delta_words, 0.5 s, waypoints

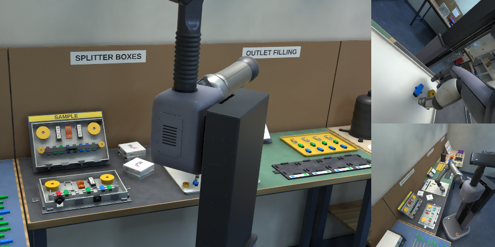R 85 810 1614, 0 100 0, 16 0 -99, 30, tips 13 10 105, 13 69 105, 5 36 62, -8 34 55. Base. Camera 857, 2 36 93, 100 -6 0

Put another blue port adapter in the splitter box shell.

R right 5 down 21 away 2 open 1t500500500i500500500m500500500r500500499 B500500500
